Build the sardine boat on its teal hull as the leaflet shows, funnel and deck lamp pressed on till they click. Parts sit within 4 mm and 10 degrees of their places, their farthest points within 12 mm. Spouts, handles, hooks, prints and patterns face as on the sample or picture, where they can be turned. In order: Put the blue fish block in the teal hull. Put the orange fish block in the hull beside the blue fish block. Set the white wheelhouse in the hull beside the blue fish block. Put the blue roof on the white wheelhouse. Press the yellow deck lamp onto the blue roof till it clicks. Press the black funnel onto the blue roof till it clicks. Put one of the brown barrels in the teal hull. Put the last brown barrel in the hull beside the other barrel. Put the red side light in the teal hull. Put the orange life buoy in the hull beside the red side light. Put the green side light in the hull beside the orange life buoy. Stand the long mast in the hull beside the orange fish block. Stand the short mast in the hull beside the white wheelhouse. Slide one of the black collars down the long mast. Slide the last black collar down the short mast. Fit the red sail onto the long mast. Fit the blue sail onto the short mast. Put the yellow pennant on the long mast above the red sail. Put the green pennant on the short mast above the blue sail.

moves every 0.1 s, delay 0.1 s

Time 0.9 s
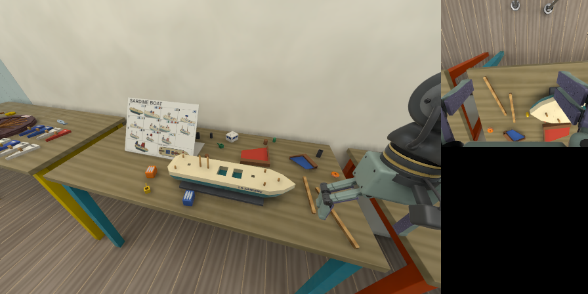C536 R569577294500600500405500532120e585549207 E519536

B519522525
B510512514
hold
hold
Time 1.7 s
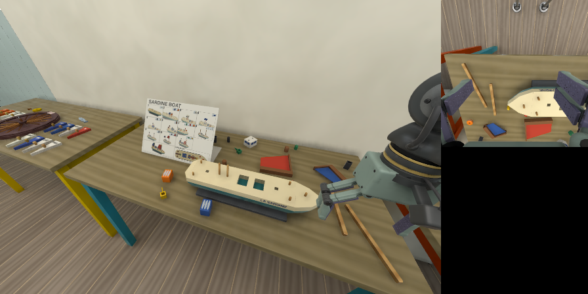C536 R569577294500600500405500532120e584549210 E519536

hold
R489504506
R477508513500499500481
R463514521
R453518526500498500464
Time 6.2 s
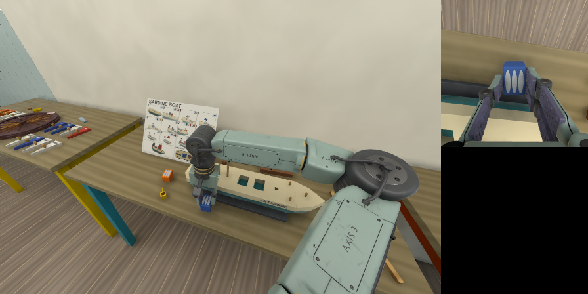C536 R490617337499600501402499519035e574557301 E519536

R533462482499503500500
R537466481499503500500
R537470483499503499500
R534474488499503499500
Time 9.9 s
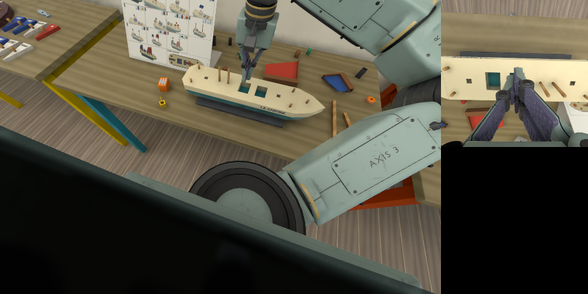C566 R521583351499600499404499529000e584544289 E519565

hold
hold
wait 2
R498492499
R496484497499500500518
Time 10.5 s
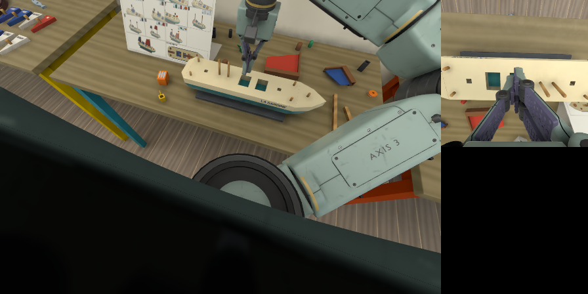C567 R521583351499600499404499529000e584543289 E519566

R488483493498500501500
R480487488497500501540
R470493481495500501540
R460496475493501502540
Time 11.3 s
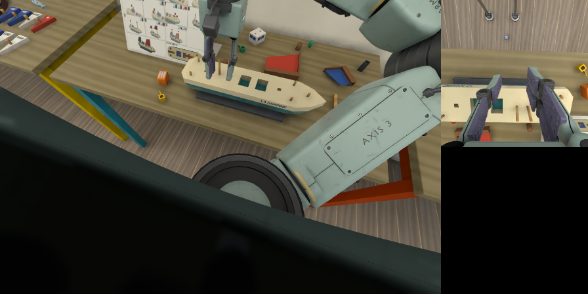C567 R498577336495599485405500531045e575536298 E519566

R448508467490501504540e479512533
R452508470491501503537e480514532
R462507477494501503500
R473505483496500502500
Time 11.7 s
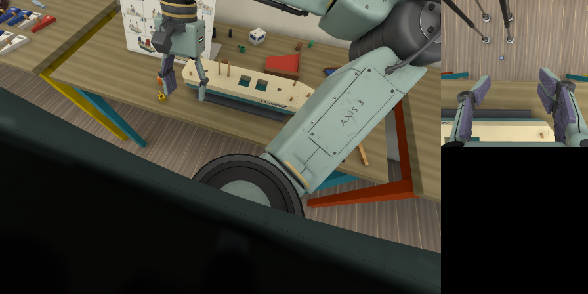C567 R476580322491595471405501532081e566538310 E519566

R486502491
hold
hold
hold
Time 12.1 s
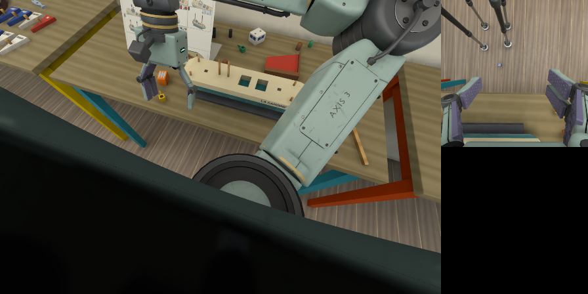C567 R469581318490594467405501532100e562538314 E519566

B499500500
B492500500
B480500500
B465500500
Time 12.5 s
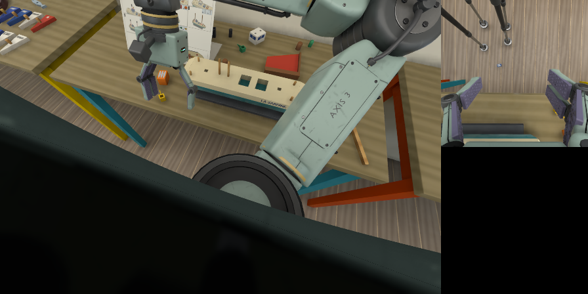C567 R469581318489594467405500532100e562538313 E519566

B452500500
B443500500
B439500500
B438500500
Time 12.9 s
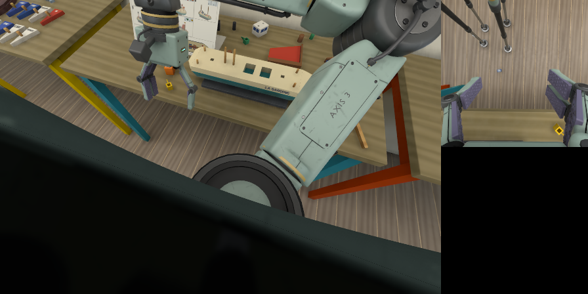C567 R469581318489594467405500532100e562538314 E519566

B441500500
B450500500
B461500500
B475500500
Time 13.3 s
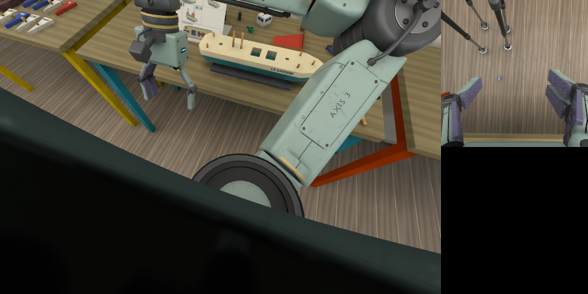C566 R469581318489594468405500532100e562538314 E519566

B489500500
hold
hold
hold
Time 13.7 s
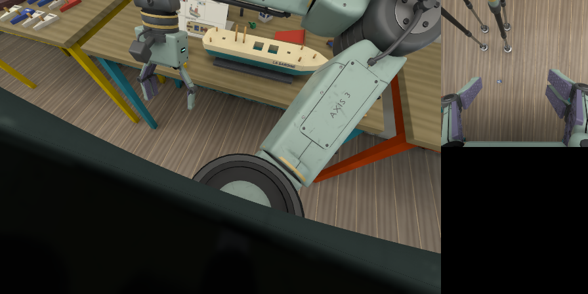C567 R469581318489594468405500532100e562538314 E519566

hold
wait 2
R500501500
R500504500e500504500
R500509500e500509500
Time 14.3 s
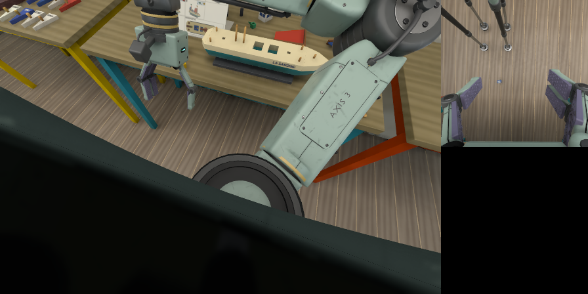C567 R469581318489594467405500532100e562538314 E519566

R500514500e500514500
R500518500e500518500
R500521500e500521500
R500526500e501524501
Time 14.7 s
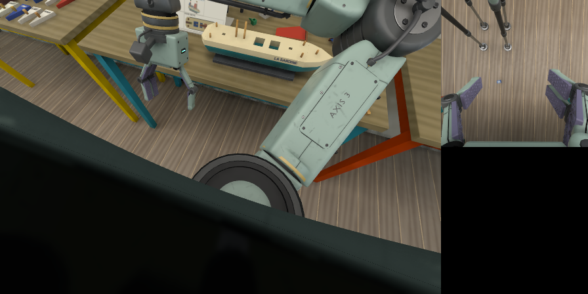C567 R469582318489594467405500532100e562538314 E519566

R500523500e501522501
R500520500e500519500
R500520500e500520499
R500521500e500521499
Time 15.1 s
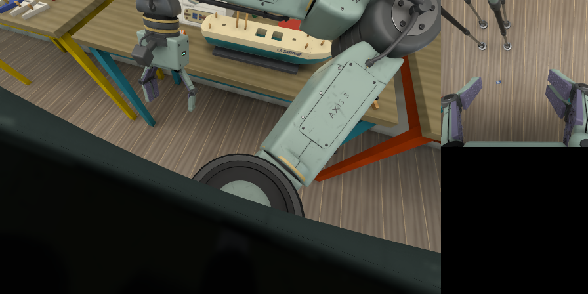C567 R469583318489594467405500532100e562539314 E519566

R500523500e500523500
R500521500e500521500
R500521500e500521500
R500522500e500522500
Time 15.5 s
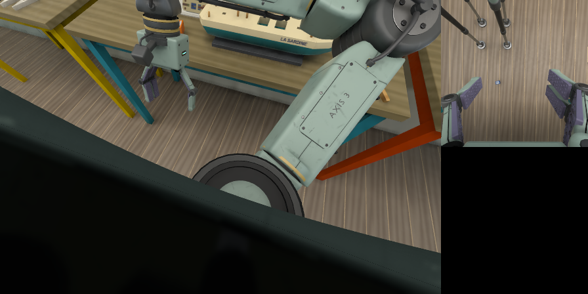C567 R469583318489594467405500532100e562539314 E519566

R500521500e500522500
R500521500e500521500
R500520500e500520500
R500521500e500521500
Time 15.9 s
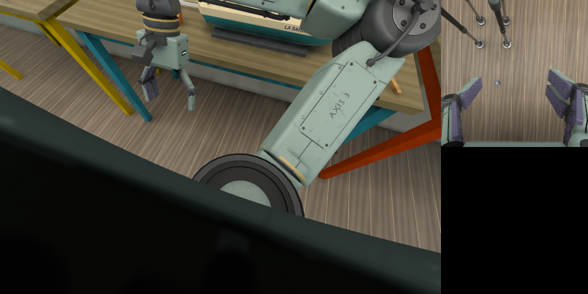C567 R469583318489594467405500532100e562539314 E519566

R500521500e500521500
R500522500e500522500
R500521500e500522500
R500520500e500521500
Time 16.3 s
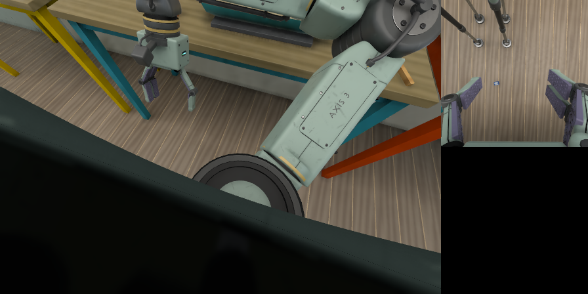C567 R469583318489594467405500532100e562539314 E519566

R500521500e500521500
R500522500e500521500
R500521500e500521500
R500520500e500520500
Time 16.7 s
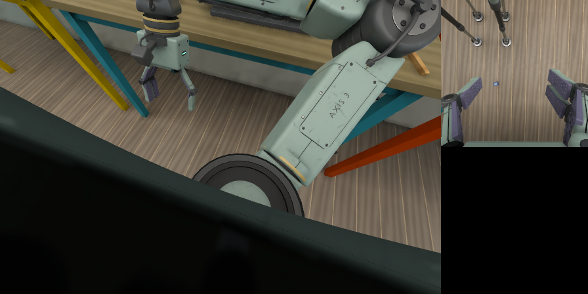C567 R469583318489594467405500532100e562539314 E519566

R500518500e500519500
R500515500e499518499
R500509500e499513499
R500504500
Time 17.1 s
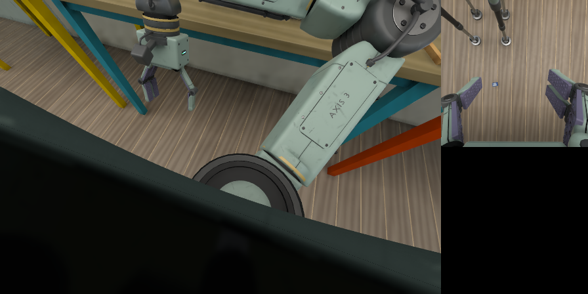C567 R469582318489594467405500532100e562538314 E519566

hold
hold
hold
hold
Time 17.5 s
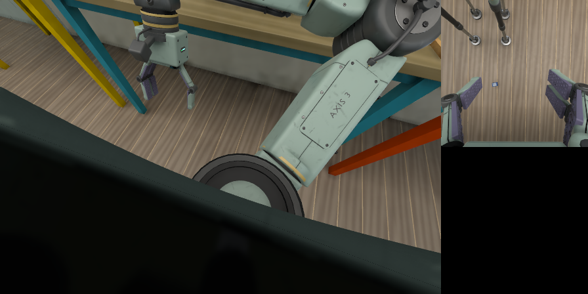C567 R469581318489594467405500532100e562538314 E519566

R504512501500502500500
R509525502501504500494
R515540503502508499500
R519551504503512499487e523515484
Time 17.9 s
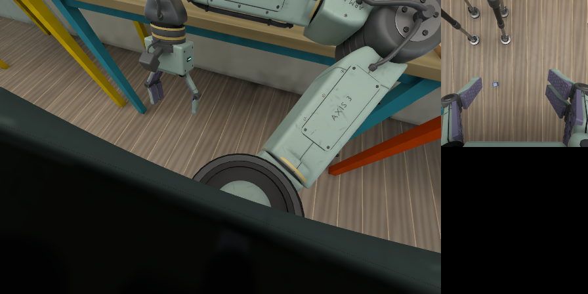C567 R472588319488594469407500536098e564540313 E519566

R522558505504515498500
R522558505504517498491
R522559505504520497500
R522559505505521497488
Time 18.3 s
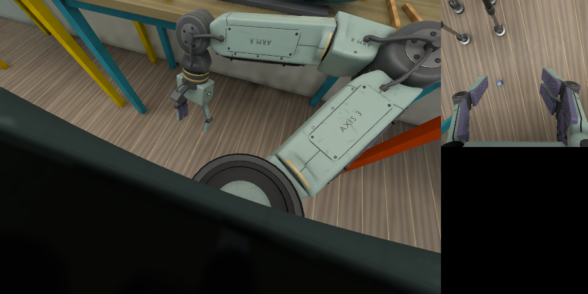C567 R481613321484596476417500556080e574547306 E519566

R524560505505522496500
R523558505504523495489
R523560505504524495500
R523560505504524495488
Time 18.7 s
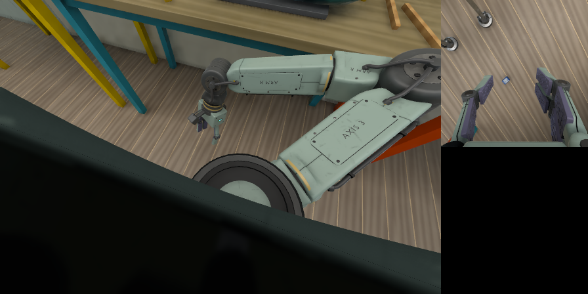C567 R490639323484598487441501580065e581553300 E519566

R523559505504524494500
R523559505503524494493
R524559505502523494500
R524559505502522494500
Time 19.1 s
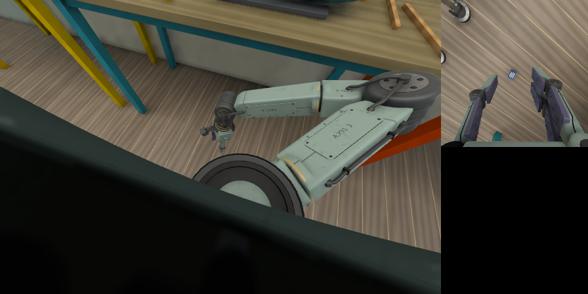C567 R500664325489599496472501596054e583562299 E519566

R524560505502521494500
R523559505501519494500
R522559505500516495500
R522559505500514496500
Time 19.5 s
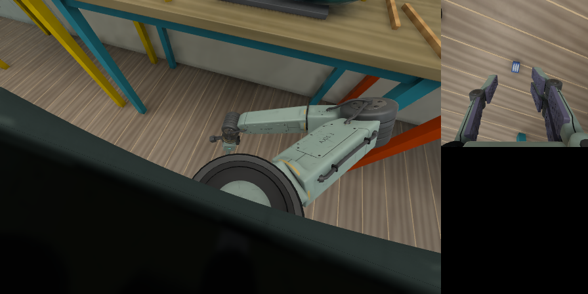C567 R510690327497600499501501600054e584578299 E519566

R521561504501510497500e497543492
R520561504501506498500
R518562503
R516560503e491546485
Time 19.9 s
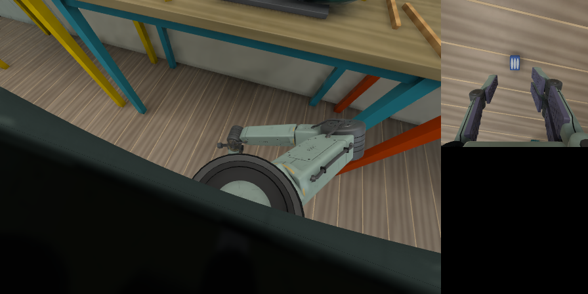C567 R519716329500600500514500599054e582595297 E519566

R511559503e489548483
R507557502e485546484
R504545501e486538485
R502529500e489526488
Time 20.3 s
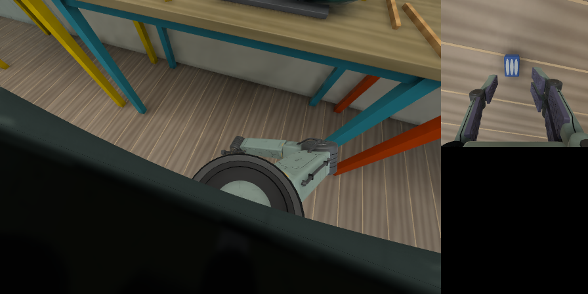C567 R523743330500600499514501599054e575619290 E519566

R500515500
hold
hold
hold
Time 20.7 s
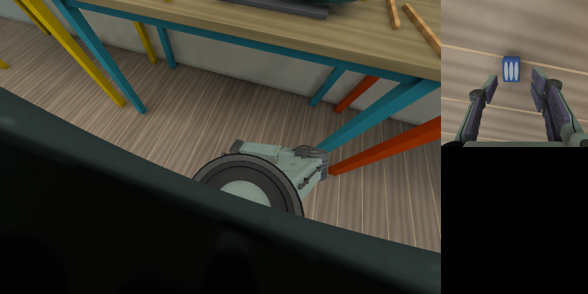C567 R523747330500600500514500599054e573622289 E519566

hold
hold
R500500501
hold
R500500501
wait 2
R499512497
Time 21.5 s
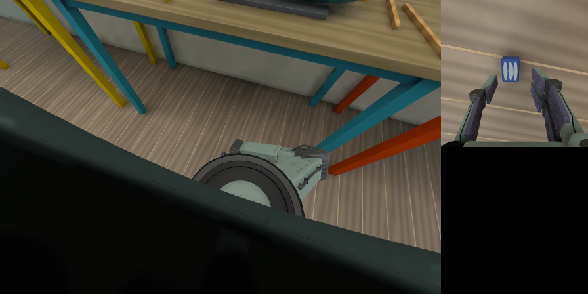C567 R523747330500600500514500599054e573622289 E519566

R498523494
R498529494
R499524498500501500500
R500515499
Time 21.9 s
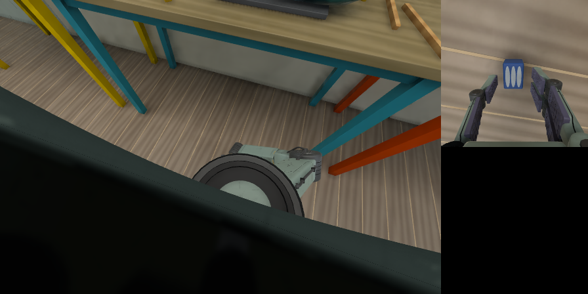C567 R523754329500600500514500599054e570627289 E519566

R500505500500500500500
hold
R500500500500500500460
R500500500500500500460
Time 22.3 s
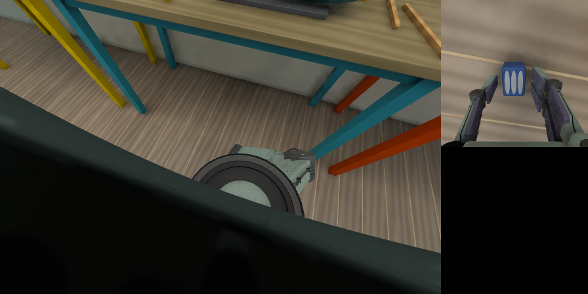C567 R523758328500600500514500599054e567629289 E519566

R500500500500500500460
R500500500500500500460
R500500500500500500460
hold
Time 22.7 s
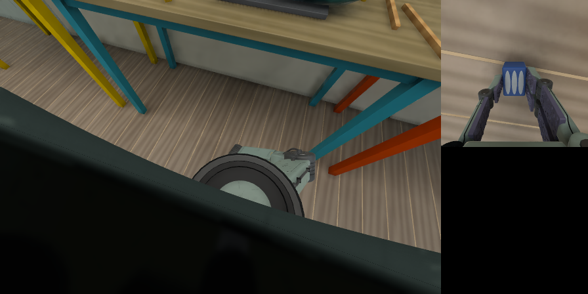C567 R523758328500600500515500599035e567629289 E519566

hold
hold
hold
hold
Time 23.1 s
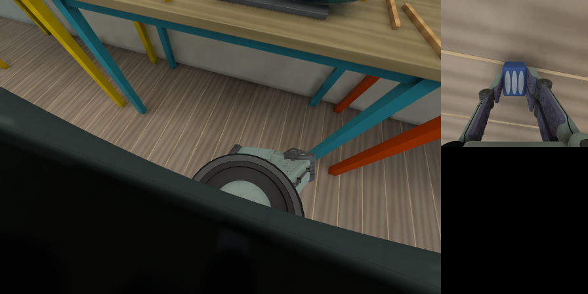C567 R523758328500600500515500599035e567629289 E519566

R500487500
R500473500
R500456502
R498444502e525469498
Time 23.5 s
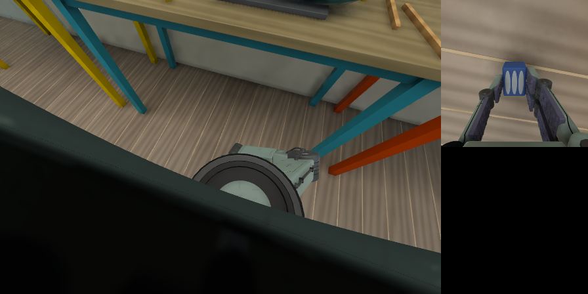C567 R523753328500600500515500599035e570626289 E519566

R497438503499497500500e524464500
R496434503499494500500e521460503
R495433504500491500500
R495436504500488500500
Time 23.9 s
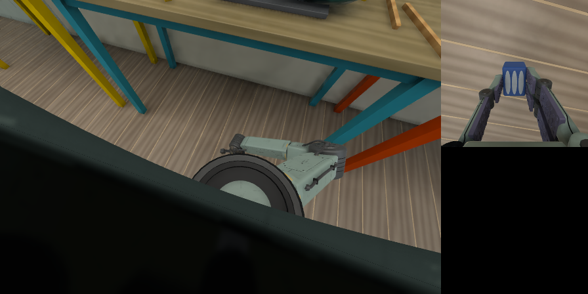C567 R522727329500600500510500599035e580610289 E519566

R495435505499485500500
R494435505499484500500
R493434505499482500500e506451508
R493435505499481501500e504450505
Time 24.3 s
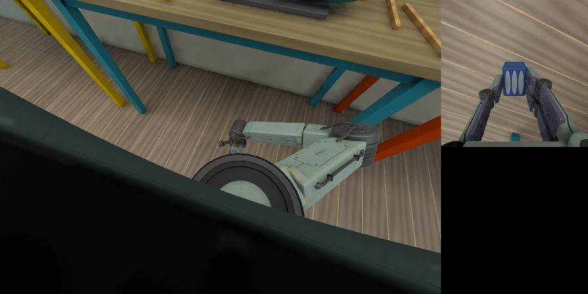C567 R520700331500600500491500600035e586590293 E519566

R494434505499480501500
R494434506500479500500
R494435505500479500500
R494435505500478500500e498455492
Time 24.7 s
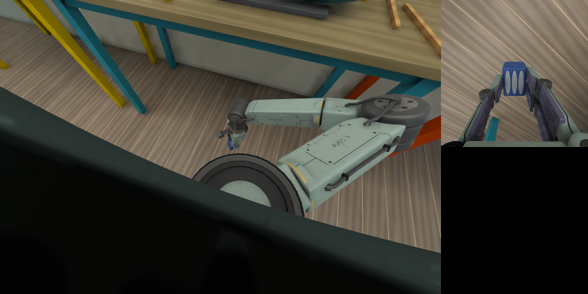C567 R517668333500600500459500591035e586562294 E519566

R493434506499478500500
R493436506499478500500
R493435506499479501500e498473487
R494435505500480501500e503490486
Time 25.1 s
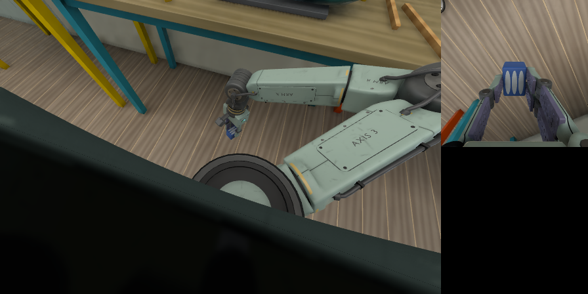C567 R514644335501600500435500576035e585549290 E519566

R494433505500480501500e501490489
R493433505500481500500e500495496
R494435506499483500500e498499503
R494435506499484500500e495493505
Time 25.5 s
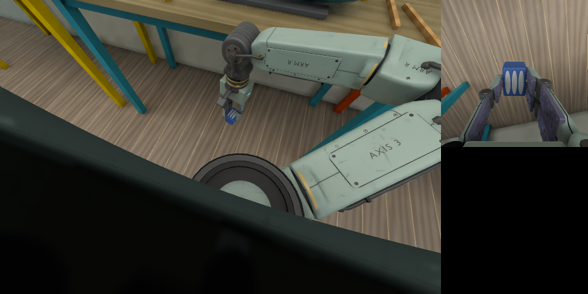C567 R512616337500600501417500555035e586544285 E519566

R494435506500485500500e492484505
R494440505500488500500e490481505
R495451504499491501500e491483504
R496466503499495501500e493488503
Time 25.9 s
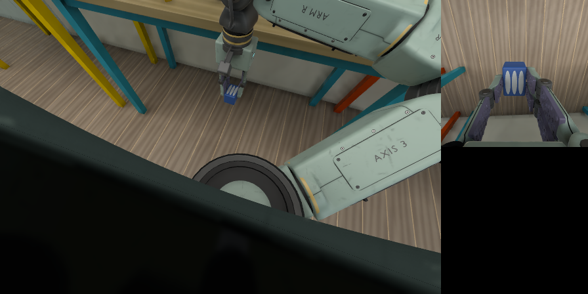C567 R509587339500600500406500535035e582537287 E519566

R497483502500498500500
R499493501
hold
R500500500
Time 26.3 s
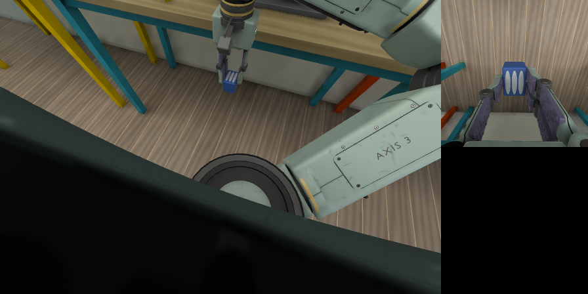C567 R509581339500600500405500532035e581536288 E519566

hold
hold
R500499500
R500495500e500497500
R500490500e500491500
